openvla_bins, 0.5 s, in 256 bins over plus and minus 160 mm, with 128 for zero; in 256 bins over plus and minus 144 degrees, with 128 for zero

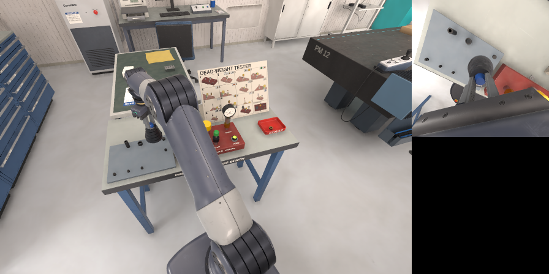R -250 -59 834, -1 68 74, 44 -66 61, 24. Camera 1551, 0 -68 -73

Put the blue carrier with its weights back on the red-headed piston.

194 82 82 128 132 133 1
